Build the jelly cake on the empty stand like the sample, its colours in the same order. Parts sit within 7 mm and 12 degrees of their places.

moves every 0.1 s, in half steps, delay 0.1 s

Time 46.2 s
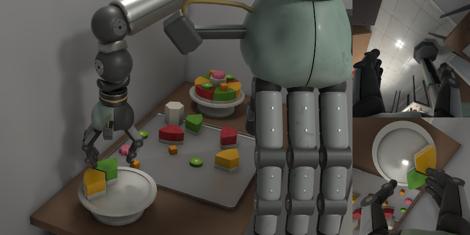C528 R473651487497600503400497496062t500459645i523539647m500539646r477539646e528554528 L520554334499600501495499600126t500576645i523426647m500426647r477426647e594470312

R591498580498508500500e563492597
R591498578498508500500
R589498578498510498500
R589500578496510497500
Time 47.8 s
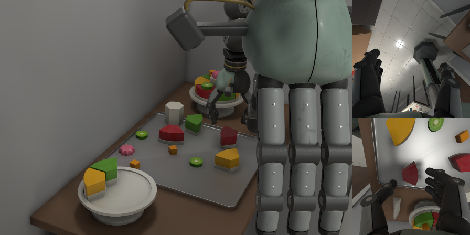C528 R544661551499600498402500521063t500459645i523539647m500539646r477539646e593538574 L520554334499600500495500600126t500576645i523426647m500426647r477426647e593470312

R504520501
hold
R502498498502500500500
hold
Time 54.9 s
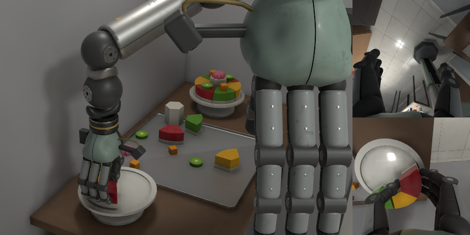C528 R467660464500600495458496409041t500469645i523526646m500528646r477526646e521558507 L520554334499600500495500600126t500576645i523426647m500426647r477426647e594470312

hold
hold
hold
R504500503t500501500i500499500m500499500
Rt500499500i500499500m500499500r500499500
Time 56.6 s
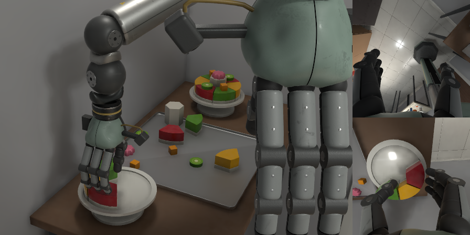C528 R468652468500600496460497409061t500459645i523539646m500539646r477539646e521553512 L520554334499600501495499600126t500576645i523426647m500426647r477426647e594470312

R541492597500492500500
R545496606500490500500
R547498607500490498500
R546498604502490498500e546482572
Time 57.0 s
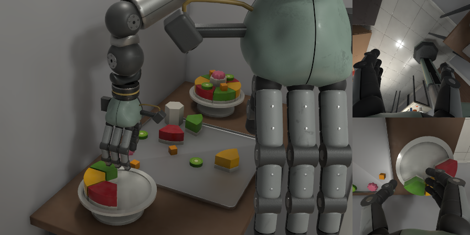C528 R477651489500600497465497406062t500459645i523539646m500539646r477539646e529551531 L520554334499600500495499600126t500576645i523426647m500426647r477426647e594470312

R544498604502488500500
R544498602500488500500
R546500604502490500500
R546500604502490500500
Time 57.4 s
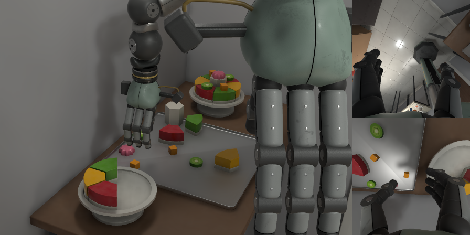C528 R487651515500600498474498403062t500459645i523539646m500539646r477539646e544547551 L520554334499600500495499600126t500576645i523426647m500426647r477426647e594471312

R547500607502488498500
R545500606502490498500
R544508604502490500500
R543518598500490500500e547490529
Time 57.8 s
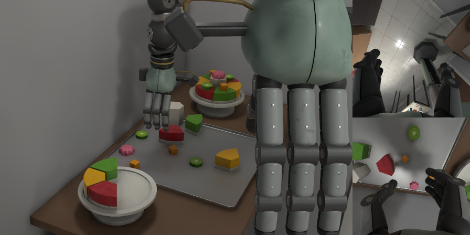C528 R495651536500600499481499402062t500459645i523539646m500539646r477539646e554545559 L520554334499600500495500600126t500576645i523426647m500426647r477426647e593471312

R537534584500494500500
R528548566502496500500
R519548538
R508534514
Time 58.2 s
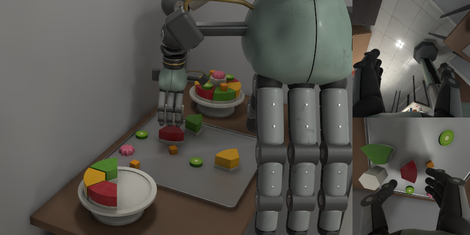C528 R503660553500600499486499401062t500459645i523539646m500539646r477539646e562545564 L520554335499600500495500600126t500576645i523426647m500426647r477426647e593470312

R504518503
hold
hold
hold
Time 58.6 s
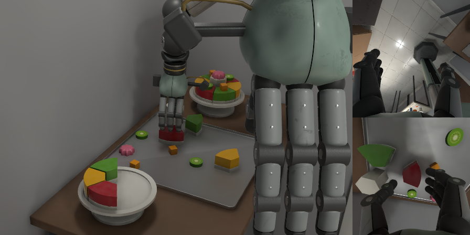C528 R503664553500600499486499401062t500459645i523539646m500539646r477539646e562547563 L520554334499600500495500600126t500576645i523426647m500426647r477426647e593470312

hold
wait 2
R501496496
hold
hold
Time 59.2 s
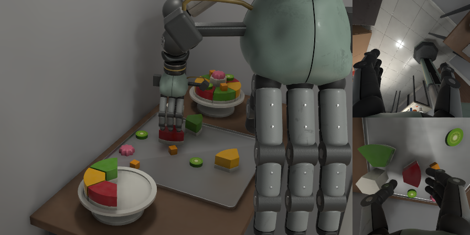C528 R503664553500600499486499401062t500459645i523539646m500539646r477539646e562547563 L520554334499600500495500600126t500576645i523426647m500426647r477426647e593470312

hold
R502516498t500504500i500497500m500497500r500497500
R502532498498500500500t500505500i500495500m500495500r500495500
R502536498
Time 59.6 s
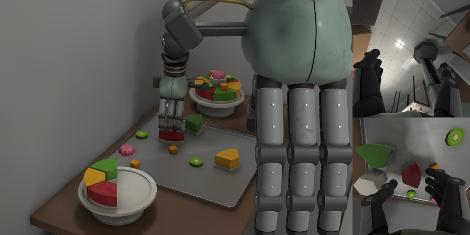C528 R503667553500600499486499401058t500461645i523537646m500537646r477537646e560549562 L520554334499600500495500600126t500576645i523426647m500426647r477426647e593470312

R502530500t500505500i500495500m500495500r500495500
R502522498t500505500i500495500m500495500r500495500
R504514499t500505500i500495500m500495500r500495500
Rt500505500i500495500m500495500r500495500
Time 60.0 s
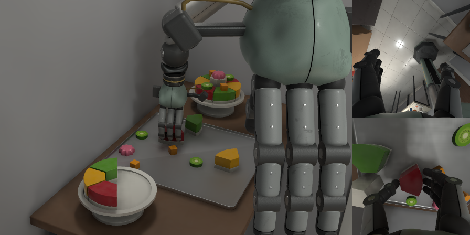C528 R503673553500600498486499401047t500466645i523532646m500531646r477532646e559552561 L520554334499600500495500600126t500576645i523426647m500426647r477426647e593470312

Rt500505500i500495500m500496500r500495500
R500498500t500499500i500495500m500501500r500495500
Rt500499500i500495500m500501500r500495500
Ri500501500r500499500
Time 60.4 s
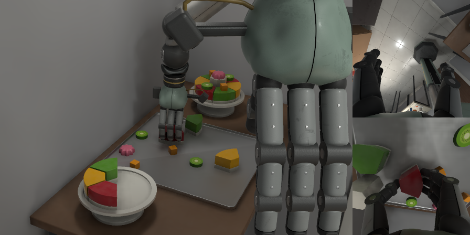C528 R503673553500600498486499401045t500467645i523527646m500531647r477527646e559552561 L520554334499600500495500600126t500576645i523426647m500426647r477426647e593470312

Rt500505499i500501500m500498500
R502494498t500506499i500501500
R502486498500498502500i500498500
R499464494500494502500m500498500r500499500
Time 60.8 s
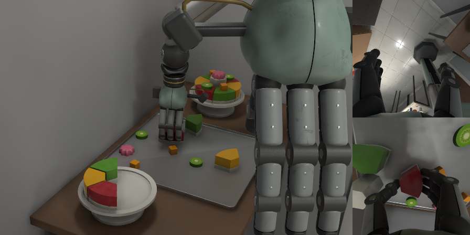C528 R503672553500600498487498401044t500469645i523528647m500531647r477528647e559551561 L520554334499600500495500600126t500576645i523426647m500426647r477426647e593470312

R496440487500488500500m500497500r500498500
R490424468500468498500
R481418448500446500500r500497499e488464500
R476432434500426500500
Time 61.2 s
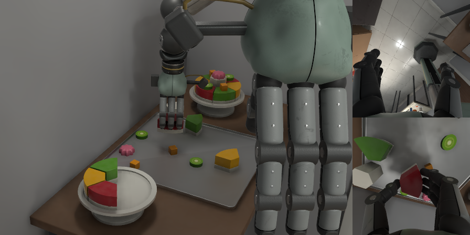C528 R501660548500600498505498400043t500469645i523527647m500530647r477527647e561547563 L520554335499600500495500600126t500576645i523426647m500426647r477426647e593470312

R473450428500414498500
R473466428500410498500
R473476428498406500500
R475484428498402500500e446486463
